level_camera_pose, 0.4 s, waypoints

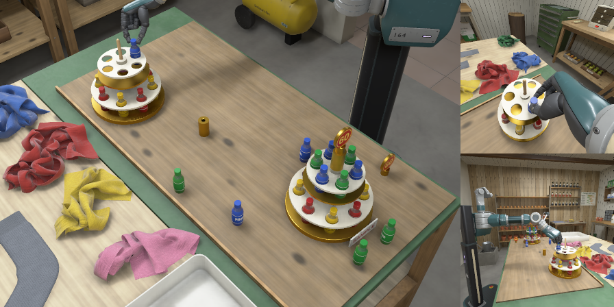R -286 974 1348, -12 86 -49, -98 -1 22, 5, tips 15 32 124, 16 60 126, 6 44 65, -10 41 59, -22 41 53. Base. Camera 1193, 0 74 67, 100 0 0
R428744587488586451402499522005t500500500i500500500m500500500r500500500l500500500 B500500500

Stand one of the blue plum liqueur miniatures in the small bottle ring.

R428746587489587451402500521000t500502499i500497499l501499501
